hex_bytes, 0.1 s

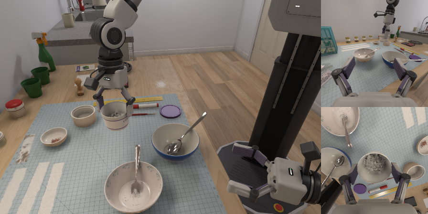R -136 357 496, -3 99 -12, -96 1 28, 82. L 151 361 299, -93 0 36, 36 0 93, 96. Camera 514, 0 57 82, 100 1 0

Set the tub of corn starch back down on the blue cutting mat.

7C28618B78007FC8233F68017FE804800800800000
